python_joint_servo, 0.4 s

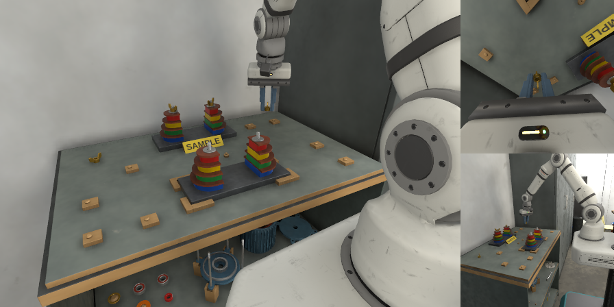R joints 16 30 106 -8 33 27, 595 -168 125, 16 -12 -98, 60 80 0, 16. Torso joints 507. Base. Camera -33 296 372, 78 -42 -46, -48 -88 -1
arm.servo_j([0.275, 0.527, 1.847, -0.135, 0.581, 0.475])
arm.gripper.move(0.016)
torso.move(0.507)
base.move(0.000, 0.000, 0.000)

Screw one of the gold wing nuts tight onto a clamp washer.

arm.servo_j([0.162, 0.280, 2.149, -0.148, 0.540, 0.548])
arm.gripper.move(0.008)
